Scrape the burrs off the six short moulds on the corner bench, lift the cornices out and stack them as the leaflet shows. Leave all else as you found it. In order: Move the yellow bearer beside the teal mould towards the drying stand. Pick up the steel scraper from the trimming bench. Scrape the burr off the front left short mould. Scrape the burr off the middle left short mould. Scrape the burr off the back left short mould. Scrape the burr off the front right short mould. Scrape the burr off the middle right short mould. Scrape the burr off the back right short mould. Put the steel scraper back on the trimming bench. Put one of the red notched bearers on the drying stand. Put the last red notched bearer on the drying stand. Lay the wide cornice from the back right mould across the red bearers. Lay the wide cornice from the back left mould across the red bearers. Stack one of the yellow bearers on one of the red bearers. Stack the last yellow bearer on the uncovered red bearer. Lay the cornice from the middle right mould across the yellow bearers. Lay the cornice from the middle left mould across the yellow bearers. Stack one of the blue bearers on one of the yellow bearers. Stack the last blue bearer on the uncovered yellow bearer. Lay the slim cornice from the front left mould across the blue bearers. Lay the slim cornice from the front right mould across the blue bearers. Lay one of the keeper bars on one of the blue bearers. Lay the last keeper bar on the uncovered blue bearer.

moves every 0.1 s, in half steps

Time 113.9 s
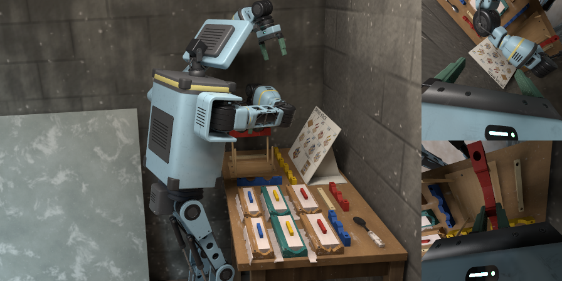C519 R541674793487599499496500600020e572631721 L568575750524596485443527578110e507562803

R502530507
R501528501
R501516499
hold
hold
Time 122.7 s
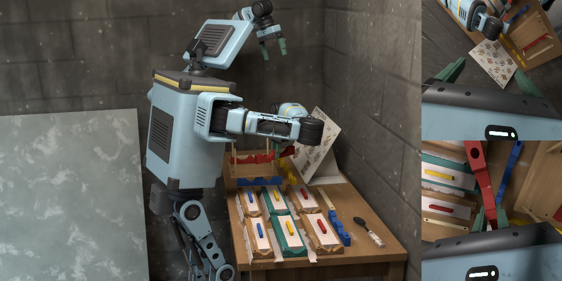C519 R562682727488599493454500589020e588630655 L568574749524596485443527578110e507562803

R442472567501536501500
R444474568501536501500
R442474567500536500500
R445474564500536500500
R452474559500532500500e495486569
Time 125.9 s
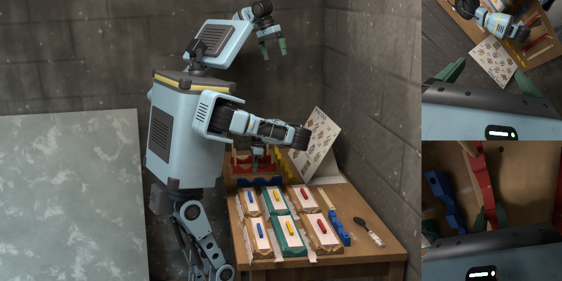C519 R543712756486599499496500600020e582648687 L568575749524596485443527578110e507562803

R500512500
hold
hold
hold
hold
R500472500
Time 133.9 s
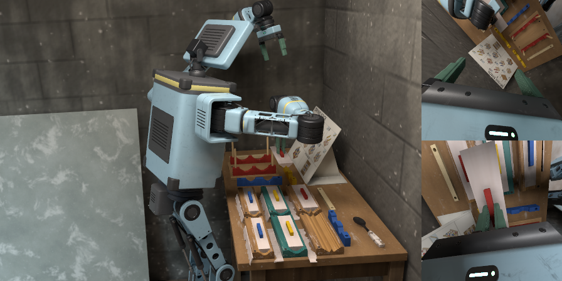C519 R567671711500599486400500496012e586624645 L569575749524596485443527578110e507562803

R458496603e525478622
R453500602e516486623
R452498600e505494620
R449496598
R443494595
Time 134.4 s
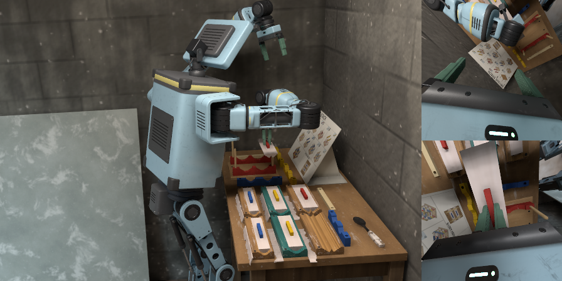C519 R555671740501599486400500496012e589621679 L568575750524596485443527578110e507562803

R439500594
R437506592
R439514588
R440532584
R446550575
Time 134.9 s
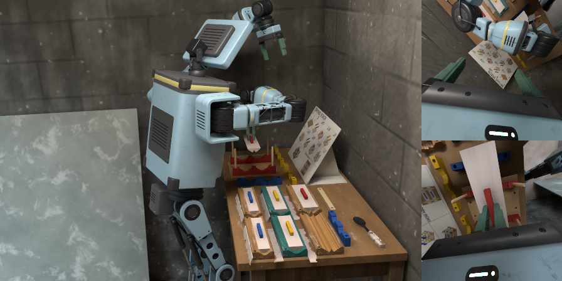C519 R539674765501599486400500496012e580623709 L568575750524596485443527578110e507562803

R459568558e463532556
R474576539e471536533
R488566519e483534515
R497546506
R500524500
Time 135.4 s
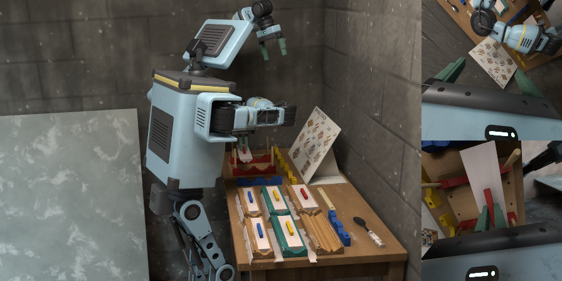C519 R532692774501599486400500496012e573632718 L568575749524596485443527578110e507562803

hold
hold
R501500499500502500500
hold
hold
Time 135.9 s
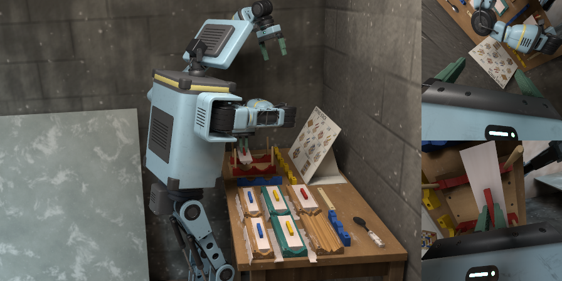C519 R532693774500599486400500497012e573633718 L568575749524596485443527578110e507562803

R500516500
R500536500
R500546500
R500546500
R500536500
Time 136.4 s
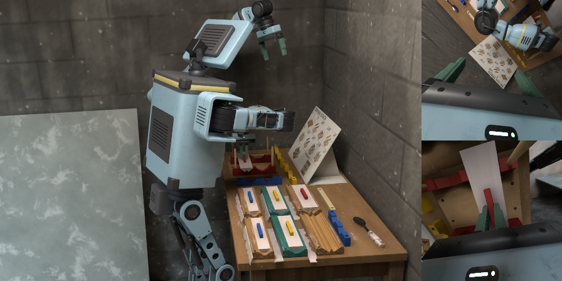C519 R532703774500599486400500497012e572638717 L568575750524596485443527578110e507562803

R499526499500500500512
R500514500
hold
hold
hold
hold
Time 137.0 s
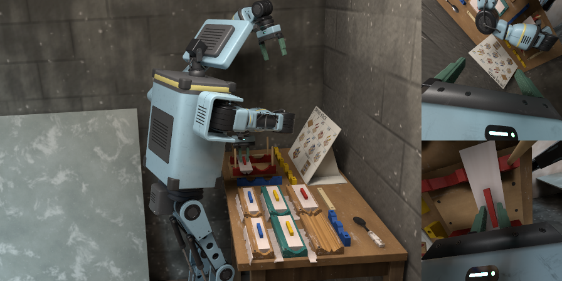C519 R532705774500599486400500497024e572640717 L568575749524596485443527578110e507562803

R500476500
R504450496
R518438473e528460477
R534444447500500500508
R549464425
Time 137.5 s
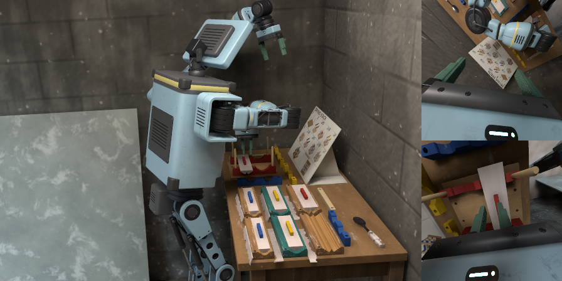C519 R537693766501599487400500497031e577633712 L568575750525596485443527578110e507562803

R557486411
R561500406
R561504406
R560508405497498500500e528490392
R558510406e520488392
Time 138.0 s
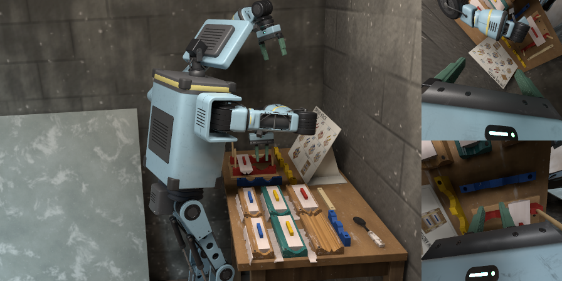C519 R553693740501599486400500496032e588631684 L568575749525596485443527578110e507562803

R558510409e511490389
R558512406e504492385
R558512406e495490386
R560510408e487488386
R560510408e477488390
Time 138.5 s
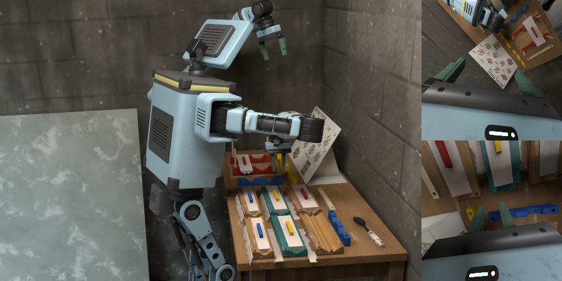C519 R569696714501599486400500496032e587628652 L568575749525596485443527578110e507562803

R558510409e470488395
R557510408e463488399
R558510406500498500500e458488405
R557510411
R552510419
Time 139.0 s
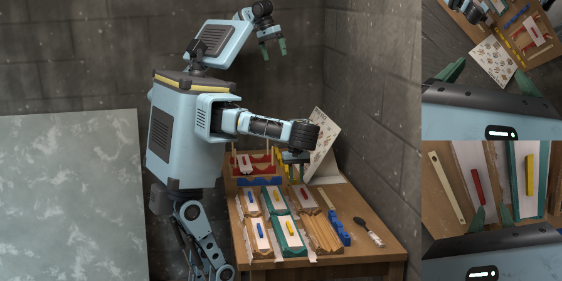C519 R584699689501599487400500495032e577625625 L568575749524596485443527578110e507562803

R539506441
R524504463
R511502483
hold
R500500500
hold
R500502500
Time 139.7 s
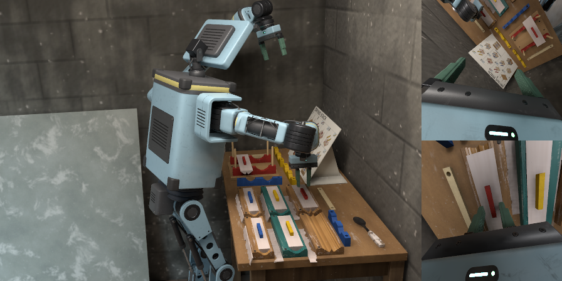C519 R588700682501599486400500495032e571624618 L568575749524596485443527578110e507562803

R503514500
R504526498
R503532497499502501500
R501532496
R501528496
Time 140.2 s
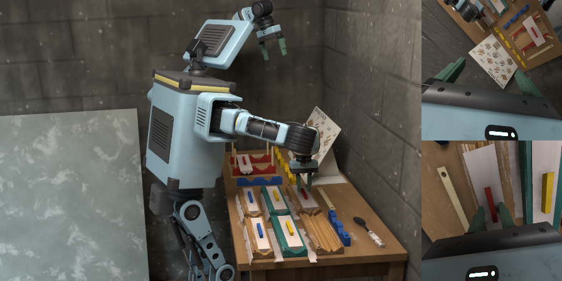C519 R589706681500599486400500496032e572626619 L568575749524596485443527578110e507562803

R501520496
R499510499
hold
R500500500
R500500500500500500468
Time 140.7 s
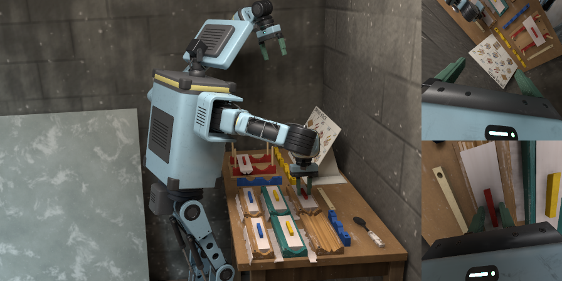C519 R589709681500599486400500496032e572627619 L568575749524596485443527578110e507562803

hold
hold
hold
hold
hold
R500492500
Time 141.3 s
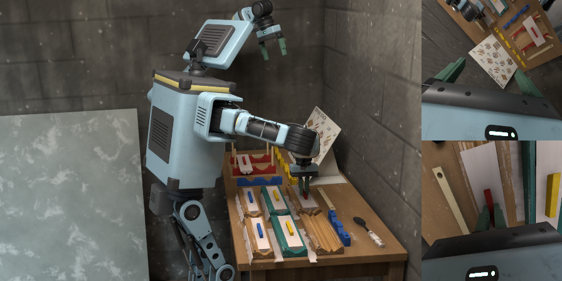C519 R589709681500599486400500496012e572627619 L568575749524596485443527578110e507562803

R500480500
R497462506
R488450513
R459458535e513486518
R431472559e529496542
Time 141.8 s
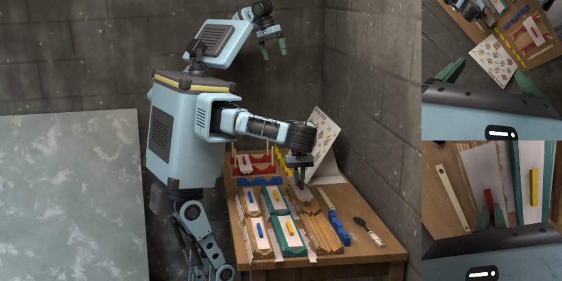C519 R583699687500599486400500496012e573624620 L568574749525596485443527578110e507562803

R420482570499500499500e540506560
R417488573e542514572
R419488574e540514582
R417492573e538518594
R417494573e534522604
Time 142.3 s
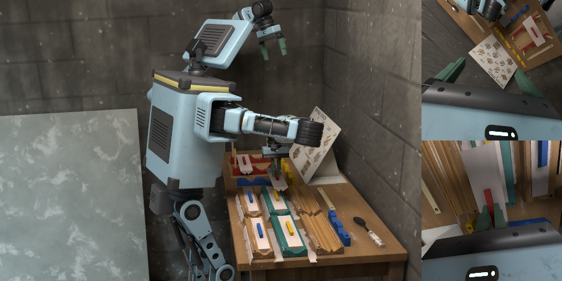C519 R561696707501599485400500496012e584628641 L568575749524596485443527578110e507562803

R421494574e527520611
R430494583e520518621
R440494592e511518626
R458492600e501512622
R473492607503500500500e492506613
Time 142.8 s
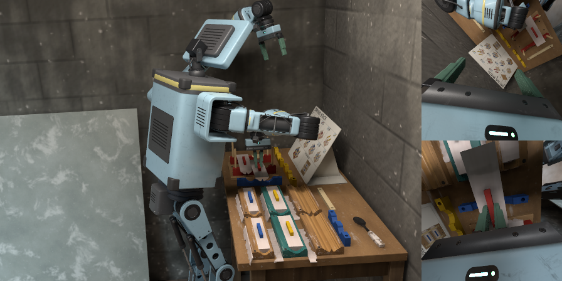C519 R545695732501599485400500496012e588633674 L568575749524596485443527578110e507562803

R489494608e484502601
R502492609
R513492609
R519494606500500500500
R525494601
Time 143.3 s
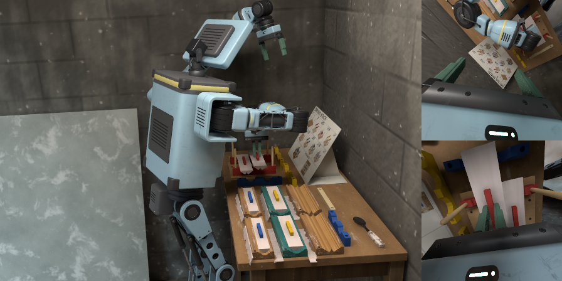C519 R547694761500599485400500496012e583633700 L568575750524596485443527578110e507562803

R528494590
R525496567
R518498545
R510498521501500499500
R506498505
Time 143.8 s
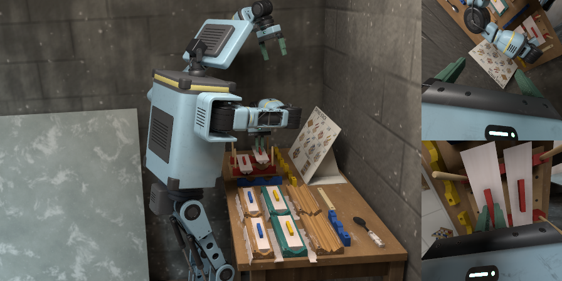C519 R552693775501599485400500496012e578632711 L568575750524596485443527578110e507562803

hold
hold
hold
hold
R500516500
R499534501
